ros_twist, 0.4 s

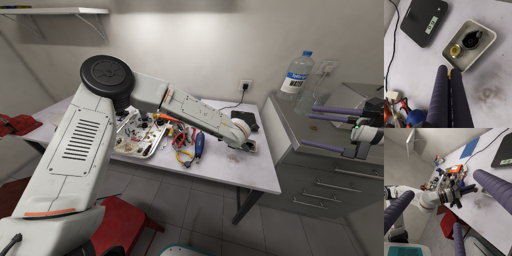R 545 -288 1053, 44 86 -24, 87 -48 -13, 116. L 650 -101 833, 66 -20 -72, -60 -72 -36, 9. Camera 137 17 1314, 74 17 -65, 23 -97 0

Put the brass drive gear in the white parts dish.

right_twist: {linear: {x: 0.000, y: 0.000, z: 0.000}, angular: {x: 0.00, y: 0.00, z: 0.00}}
right_gripper: {position: 0.116}
left_twist: {linear: {x: -0.001, y: -0.060, z: -0.036}, angular: {x: 0.00, y: 0.05, z: -0.17}}
left_gripper: {position: 0.005}
